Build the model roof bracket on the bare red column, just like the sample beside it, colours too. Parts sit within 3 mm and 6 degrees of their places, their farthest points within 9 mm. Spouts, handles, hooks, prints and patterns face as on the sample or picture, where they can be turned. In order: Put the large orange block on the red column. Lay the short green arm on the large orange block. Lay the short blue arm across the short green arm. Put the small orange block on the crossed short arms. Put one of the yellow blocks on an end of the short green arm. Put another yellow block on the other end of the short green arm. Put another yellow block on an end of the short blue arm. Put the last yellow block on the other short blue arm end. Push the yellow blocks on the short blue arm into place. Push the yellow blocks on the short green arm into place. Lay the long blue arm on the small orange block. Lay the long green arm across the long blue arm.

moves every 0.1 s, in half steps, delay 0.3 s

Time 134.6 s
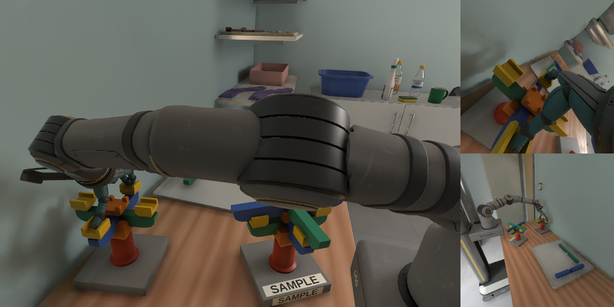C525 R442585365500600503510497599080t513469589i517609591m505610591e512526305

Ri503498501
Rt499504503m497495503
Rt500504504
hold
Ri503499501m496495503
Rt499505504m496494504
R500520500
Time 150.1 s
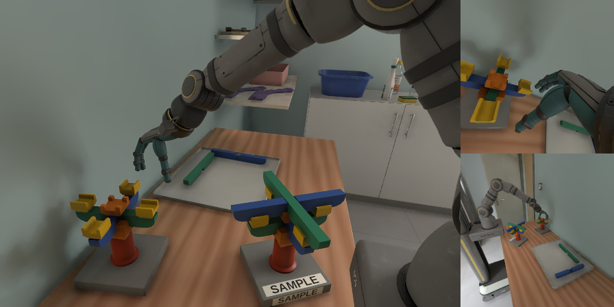C525 R459573383485598485421497561066t513494605i518573606m503573605e545490337

R552516550490542512500t500508500i500497500m500497500
R551514549491542513500t500508500
R551516549491542513500t500509500
R550516547491542513500t500498499i500498499
R548516548494540514500t500506499i500493499m500497499
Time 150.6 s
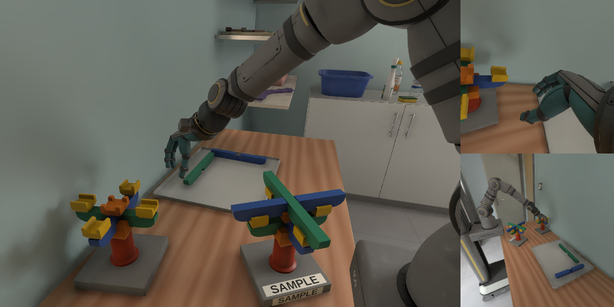C525 R470577393472595484444498583042t513508605i518563606m503563606e549489338

R550516547495540513500t500503500i500500499m500500499
R551516549496542515500t500509499i500497499m500498499
R550516547496542515500t500502500i500503501m500501501
R550516547496542515500m500501501
R549516545498540514500e525510528
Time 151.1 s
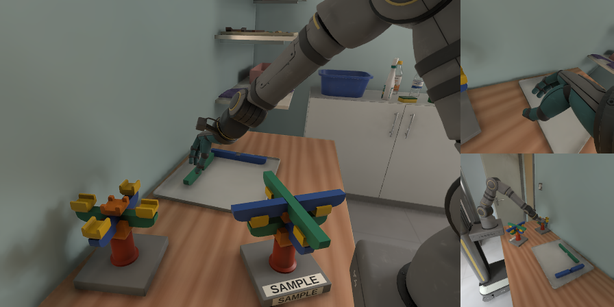C525 R481580404458590490473498596032t513515605i518559605m503561605e554490342

R546516544498540514500i500501500
R538514537500534513500
R529510528501526511500
R517506516501514506500
hold
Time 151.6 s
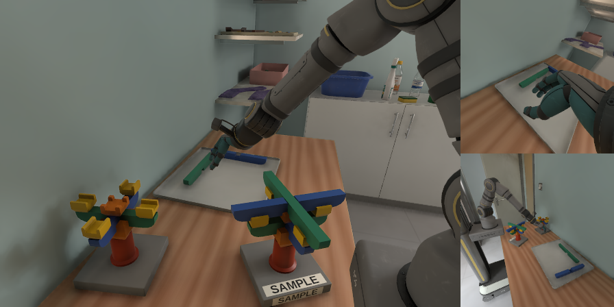C525 R491583414446584503504499600032t513517605i518562606m503562606e558492348

hold
hold
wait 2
B500497500
B500489500
B499477501
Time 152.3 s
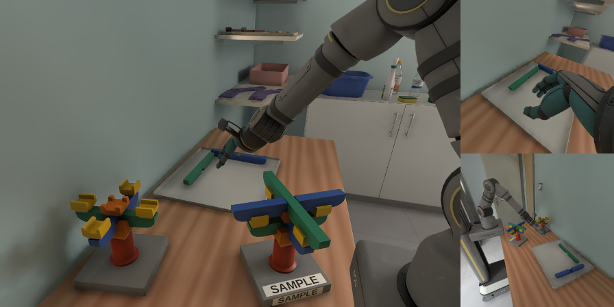C525 R494584417444582508513499599032t513517605i518562606m503562606e559492349

B499465501
B498454501
B498445501
B498438502
B498434502
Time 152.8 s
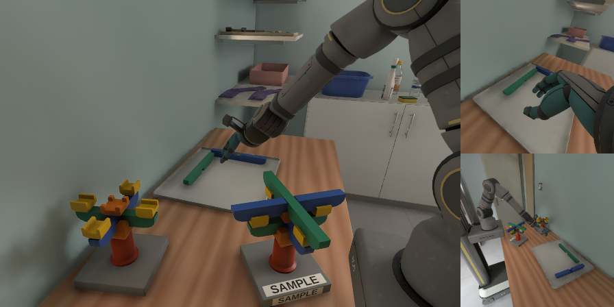C525 R498584430444582508513499599032t513517605i518562606m503562606e564492362

B497433502
B497433501
B498436501
B498442501
B498450502
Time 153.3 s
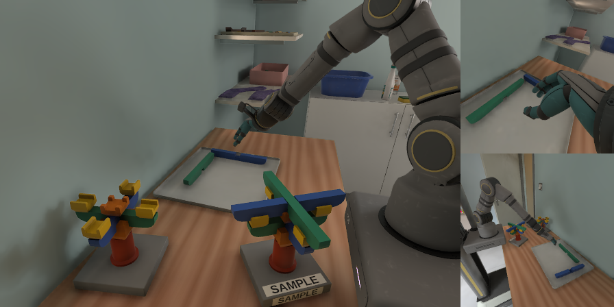C525 R508584461444582508512499599032t513517605i518562606m503562606e574492394

B499459501
B499470501
B500483500
hold
hold
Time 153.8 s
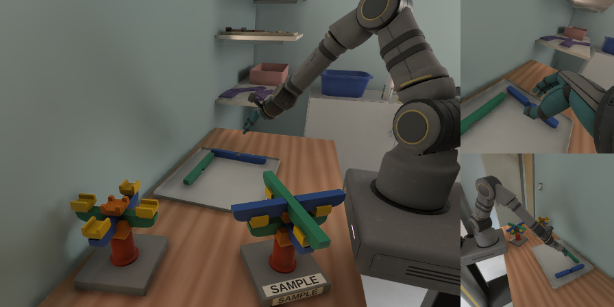C525 R515584485444582507511499599032t513517605i518562606m503562606e581492417

hold
hold
hold
hold
R510528511500510504500
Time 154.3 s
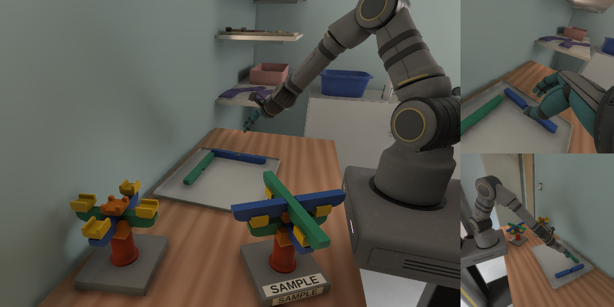C525 R515584486444582507511499599032t513517605i518562606m503562606e582492418

R522558522502520508500
R535586534501530511500
R539594539502534513500
R536584533504532512500
R528568524503526510500
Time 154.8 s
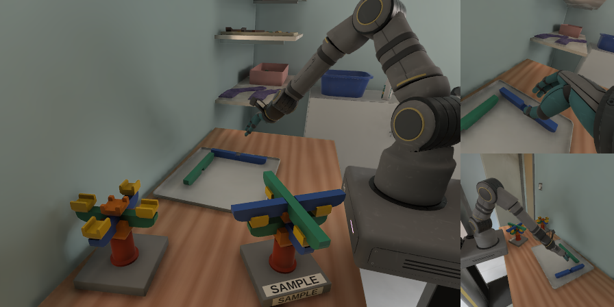C525 R518592489442580513521499598032t513517605i518562606m503562606e582497424

R516540514
hold
hold
hold
hold
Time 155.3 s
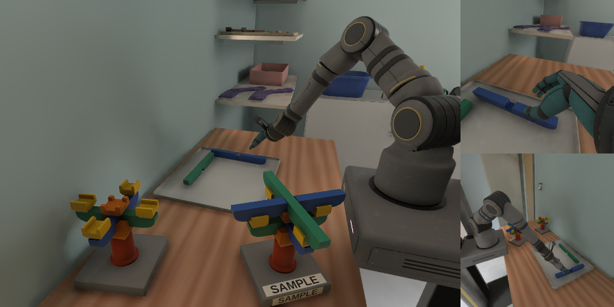C525 R524605495440576524537500593032t513517605i518562606m503562606e582508433

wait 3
R481518507
R462538514
R453554517
R458554514t500503500i500496500m500497500
R471546510t500505500i500494500m500494500
R483538506t500505500i500494500
R492524502t500505500i500494500m500494500
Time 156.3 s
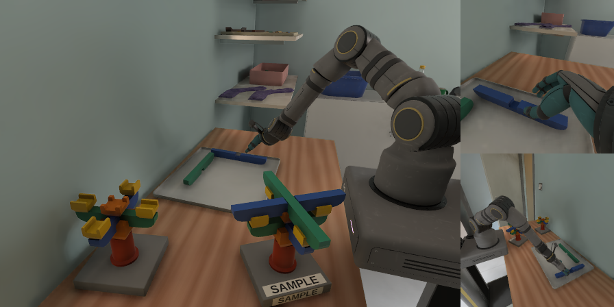C525 R518612497440576524537500593032t513517605i518562606m503562606e577516435

R498512501t500504500i500494500m500494500
Rt500504500i500494500m500494500
Rt500499500i500497500m500494500
Rt500505499i500497499m500499499
Rt501511497i499494498m500498498
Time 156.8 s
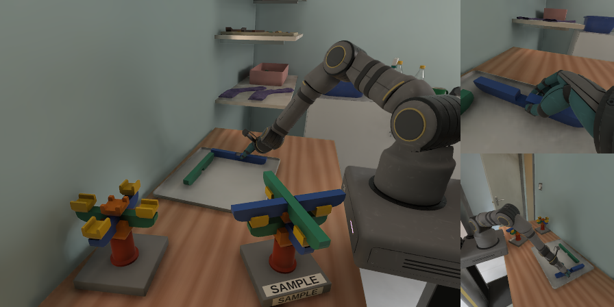C525 R515618498440576524537500593018t513523605i518553606m503553606e574521437

Rt501517495i499492497m500498498
Rt501515495
Rt501515496i500491497m500495498
Rt501514496
Ri500490497
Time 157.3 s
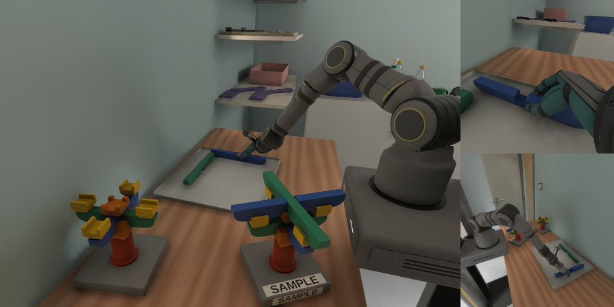C525 R515618498440576524537500593015t513524604i517552606m503552605e574521437

R498494501
R497468499500498500500e510474493
R496436491e512450483
R484418463500498500500e507432470
R469420433500496500500
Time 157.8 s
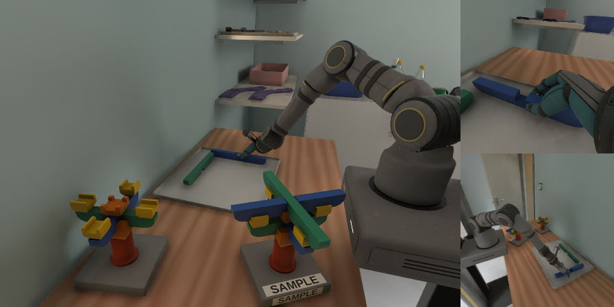C525 R515617498440576524537500593015t513524604i518552606m503552605e575520437

R458438405500494500500
R451452392500494500500
R451460386500494500500
R450462384500494500500
R451464386500494500500e480468459
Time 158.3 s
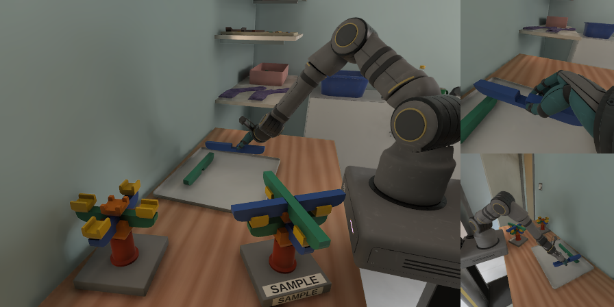C525 R509602483439576522534500594015t513524604i518552606m503552605e574506428

R450464384500494500500e481472461
R451464386499494498500e481476461
R451462386500494500500
R449462387500494500500
R449464387500494500500
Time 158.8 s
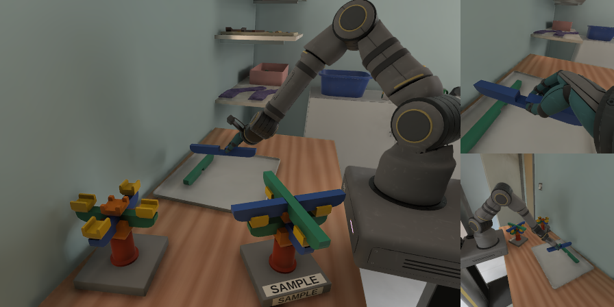C525 R498593458438576520530499596015t513524604i518552606m503552605e569498419

R448464385500494500500
R450464384500492500500
R450462384500492500500e477498467
R451462386
R451464386500494500500
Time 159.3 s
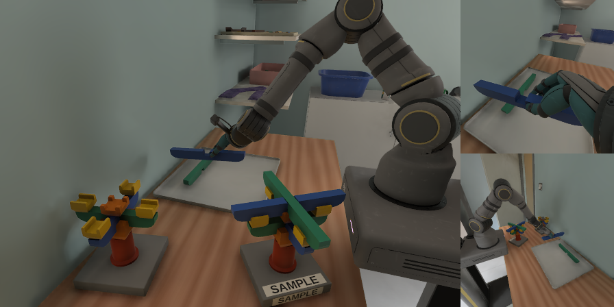C525 R486586433437576517525499597015t513524604i518552606m503552605e564495409

R449462387500494500500
R451464386500492500500
R451464386
R451464386498494501500
R448466385498494501500
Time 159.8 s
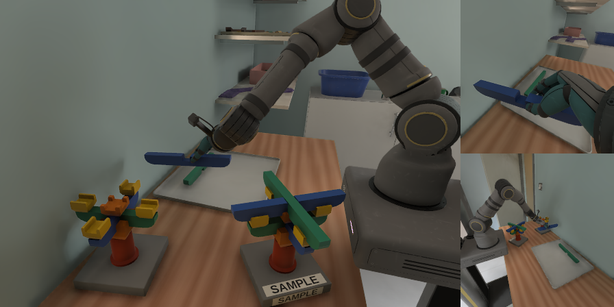C525 R475577407437576514520499598015t513524604i518552606m503552605e557496402

R450470384500492500500e455532458
R450476384500492500500
R451484386500492500500
R453490392
R461496408501494502500
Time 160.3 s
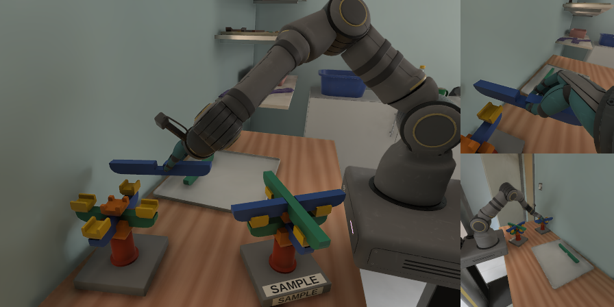C525 R464571382437577511516499599015t513524604i518552606m503552605e548502392

R470498430
R482498460
hold
hold
hold
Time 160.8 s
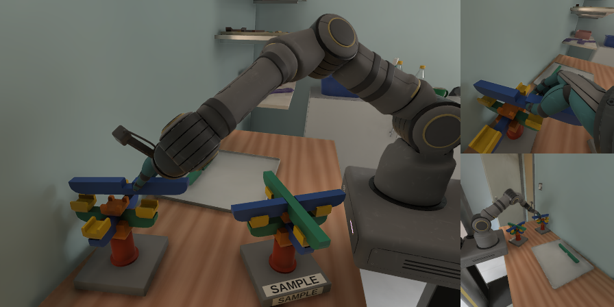C525 R456570363436576509512499599015t513524604i518552606m503552605e541510381

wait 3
R488506504500502504500
R477512507501504511500
R469516509500504513500
R471512510501504511500
R478508509
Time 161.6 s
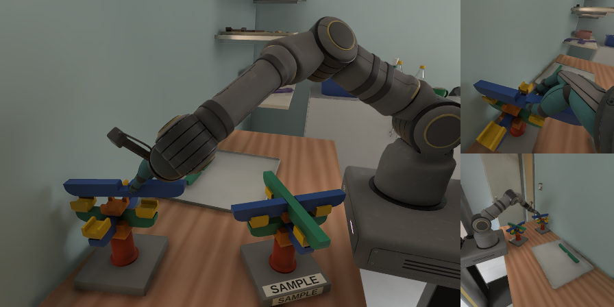C525 R455570362435575509513499599015t513524604i518552606m503552605e540512379

R483504506
hold
Ri499489496
hold
hold
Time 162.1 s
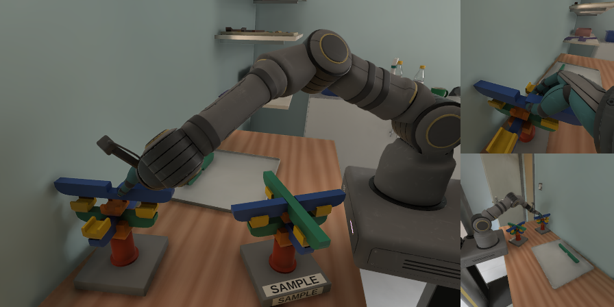C525 R449572364431572511515499599015t513524604i518552606m503552605e538516378

hold
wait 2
R499510503
R496520502501502497500
R496528502
R498524501
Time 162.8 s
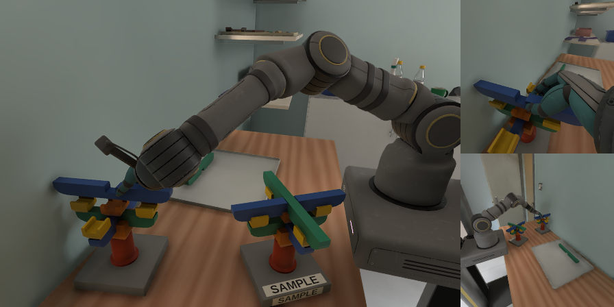C525 R449573364431571511515499599015t513524604i518551606m503552605e538516378

R500516500
hold
hold
R501500502
hold
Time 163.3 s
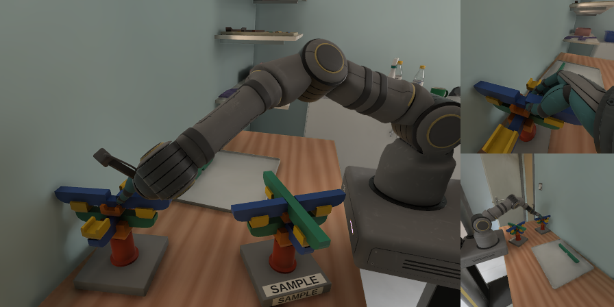C525 R448578364432572512516498599015t512524604i518551606m503552605e537519376

hold
hold
R501496502500494500500
R500496504500490500500
hold
hold
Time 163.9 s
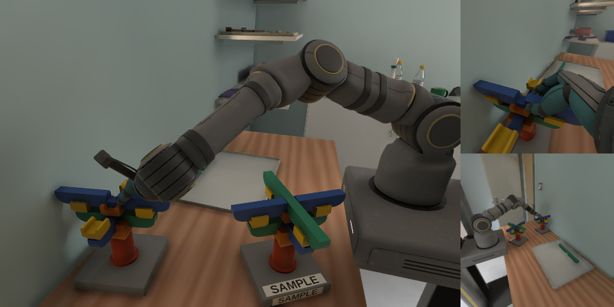C525 R448578364432572512515498599015t512524604i518551606m503552605e537519377

hold
R501500502
hold
Rt502510497i499492497m501497499
R501500502t501504499i500497499m500499500
Rt500499500i500501500m500501500
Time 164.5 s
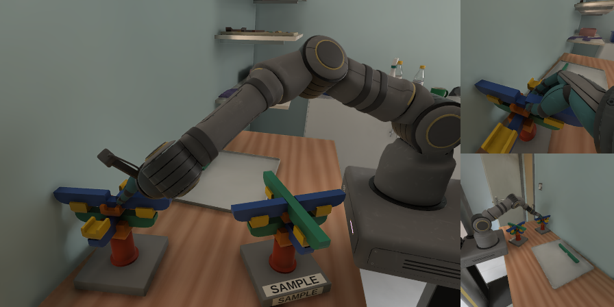C525 R448578364432572509511498599015t512524604i518551606m503552605e537518378

Ri500501500
Rt500498500i500502500m500502500
R501498502499500498500t500498500i500502500m500503500
Rt500494500i500507500m500507500
Rt500494500i500509500m500508500
R501494502t500496500i500507500
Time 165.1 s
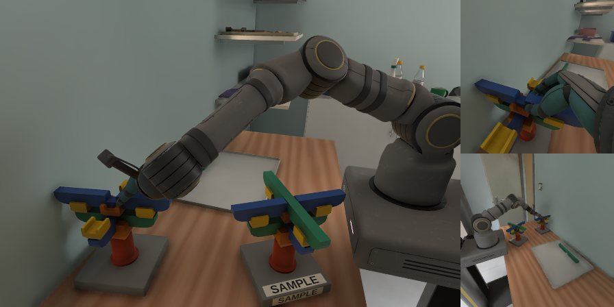C525 R448578364431572509511498599019t513522604i518554606m503554605e537518378

R502464504500498500500t500499500
R503436510499496503500
R508434530500490513500
R513458554502482526500
R519486580503474532500e547438573
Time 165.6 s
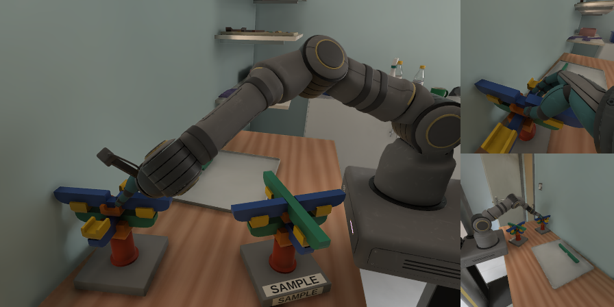C525 R448575364432573509511498599033t512516604i518562606m503562605e538515379

R525506595500468531500e552444579
R528520611498462523500
R531528621498458514500
R530532628497456504500
R531534630500456496500
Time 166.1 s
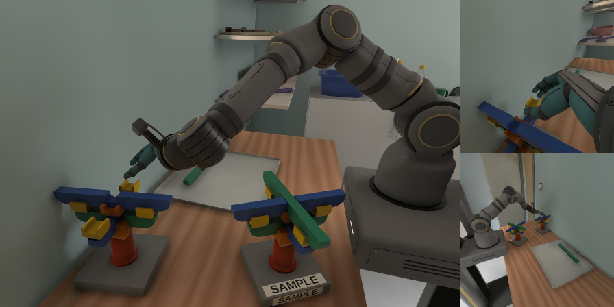C525 R451568378419558496494498600033t513517604i518562606m503562605e548502394

R529532626503456487500
R527532623506456481500
R524530616509460478500
R523530609511462477500
R519528602514464475500
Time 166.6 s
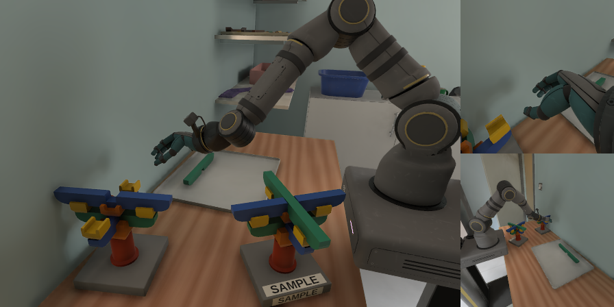C525 R457575404424558470462499593033t513517604i518562606m503562605e561497409

R519526598517464476500
R517528592521466474500
R517528588521468474500
R515528584525470474500
R516528581526472476500
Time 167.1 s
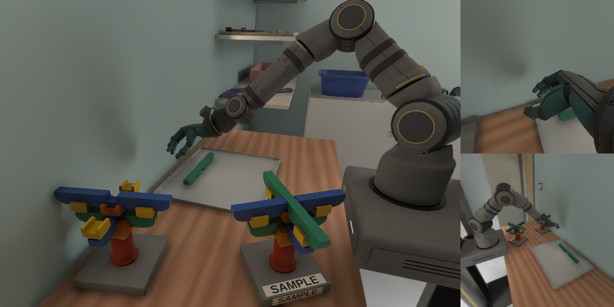C525 R463582427447574458438499578033t513517604i518562606m503562605e568502421

R516528577528472475500
R515530575529474477500
R514528573530472479500
R514530573530472479500
R515528575531472480500
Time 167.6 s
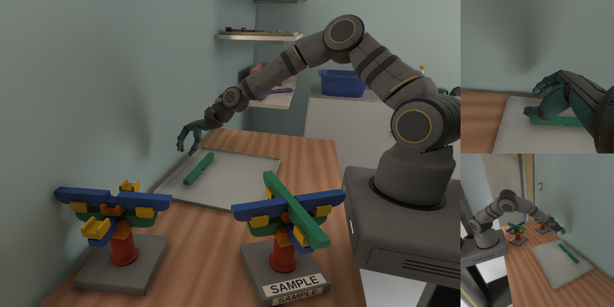C525 R467589445472589464421500562033t513517604i518562606m503562605e566509426

R514530573533474481500
R514528573534474483500
R514528569533474486500
R510524557528478489500
R511518544521484492500
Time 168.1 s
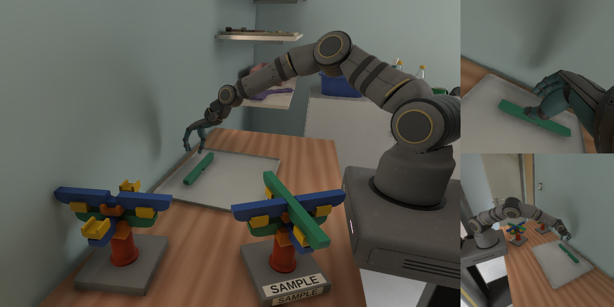C525 R471596462492598483410500544033t513517604i518562606m503562605e563518429

R506510526513490496500
hold
hold
hold
hold
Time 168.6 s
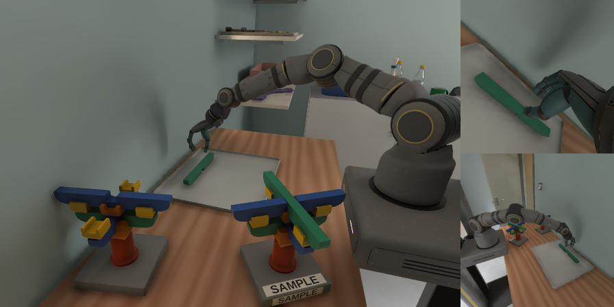C525 R474600473500600499405501531033t513517604i518562606m503562605e561524431

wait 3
R498528501
R498556501
R497572499
R498568501t500503500i500496500m501497500
R498556501t500506500i500493500m501495500
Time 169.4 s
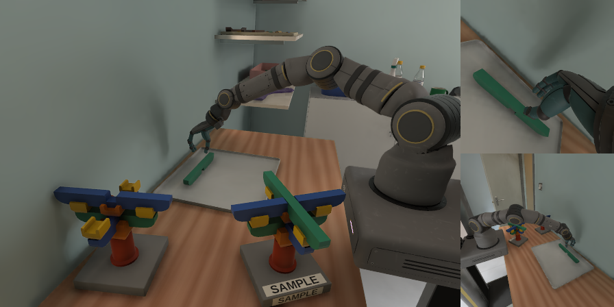C525 R473604473500600500405500531033t513517604i518562606m503562605e561526431

R498544501m500495500
R499526498t500505500i500493500m500495500
R500512500t500504500i500493500m500495500
Rt500504500i500493500m500495500
Rt500499500i500498499m500495500
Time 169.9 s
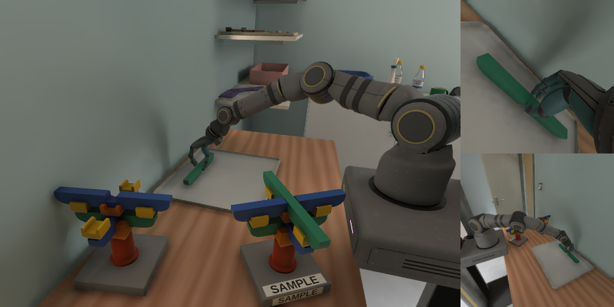C525 R473616474500600500405500531021t513522604i518555606m503557605e559535431

Rm500494500
Rt500503500i500495499m500499500
Rt501510498i500492499m500499499
Rt501517496i499489497m500498498
Rt502520493i499487495m500496497
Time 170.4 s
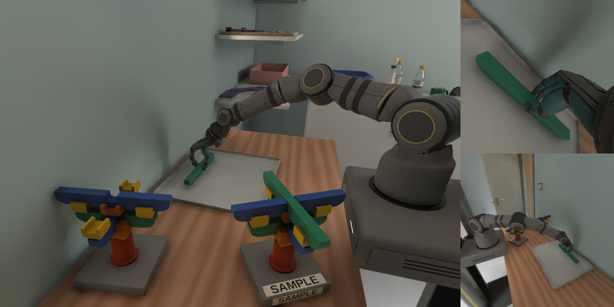C525 R473617474500600500405500531017t513521605i518551605m503551606e559535432

Rt502519494
Ri499486495m500495498
R499494498
R498470496
R497440490
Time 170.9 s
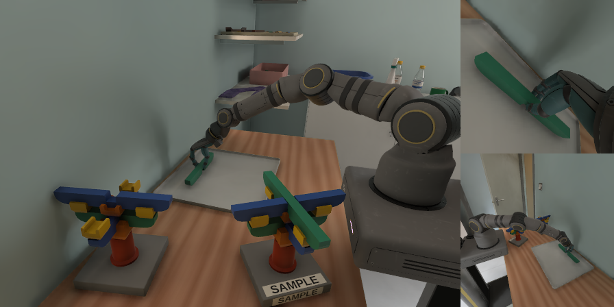C525 R473617474500600500405500531015t512524605i518550606m503552605e559535432

R494412474500496500500
R490400453500494500500
R485396438500490500500
R484396432500490500500
R483396430500490500500
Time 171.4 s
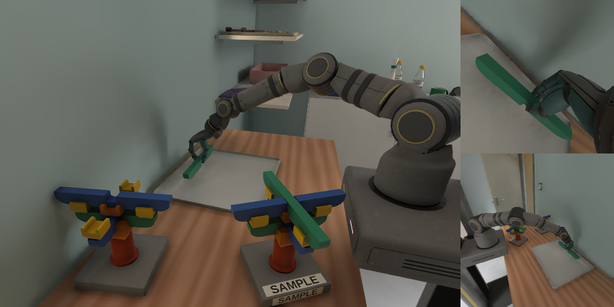C525 R472604470500600500404500529015t512524605i517550606m503551605e560524430

R483396430498490501500
R483398430498490501500
R483400430499490498500
R484400432499490498500
R484406436499490498500
